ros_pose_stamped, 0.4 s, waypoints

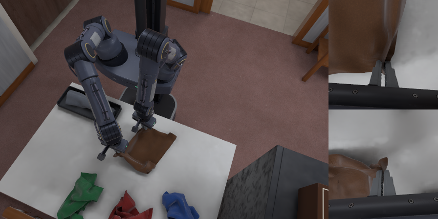R 536 119 878, 0 0 -100, 0 -100 0, 3. L 356 177 815, 0 0 -100, -18 -98 0, 6. Base. Camera 799 403 1940, -45 -13 -88, -36 93 5
right_pose: {position: {x: 0.5362, y: 0.1185, z: 0.8778}, orientation: {x: 1.000, y: 0.000, z: 0.002, w: 0.000}}
right_gripper: {position: 0.0026}
left_pose: {position: {x: 0.3557, y: 0.1767, z: 0.8151}, orientation: {x: 0.996, y: -0.088, z: 0.001, w: 0.001}}
left_gripper: {position: 0.0061}
base: {forward: 0.0000, left: 0.0000, turn_left: 0.000}

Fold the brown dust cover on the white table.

right_pose: {position: {x: 0.5333, y: 0.1160, z: 0.9020}, orientation: {x: 0.996, y: 0.094, z: 0.001, w: 0.000}}
right_gripper: {position: 0.0000}
left_pose: {position: {x: 0.3540, y: 0.1841, z: 0.8553}, orientation: {x: 0.989, y: -0.151, z: 0.000, w: -0.001}}
left_gripper: {position: 0.0000}
base: {forward: 0.0001, left: 0.0001, turn_left: 0.000}
